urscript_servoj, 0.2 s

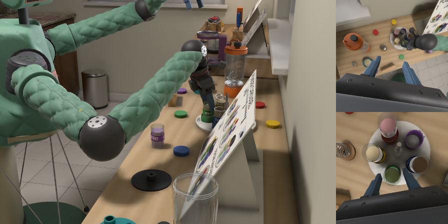R joints 77 66 -63 118 -101 93 44, 719 -372 75, 31 3 -95, 9 -100 0, 58. L joints 105 12 -62 90 -86 99 29, 712 -170 405, 25 -33 -91, -80 -61 0, 61. Torso joints 494. Camera 306 -1674 575, 18 91 -36, 98 -20 0
servoj([1.3431, 1.1592, -1.1006, 2.0671, -1.7593, 1.6145, 0.7654]) # right
rq_move(121) # right
servoj([1.8346, 0.2143, -1.0806, 1.5703, -1.5095, 1.7292, 0.4996]) # left
rq_move(114) # left
set_torso([0.494])

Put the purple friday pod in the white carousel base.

servoj([1.3679, 1.1626, -1.0812, 2.0663, -1.7290, 1.6449, 0.7566]) # right
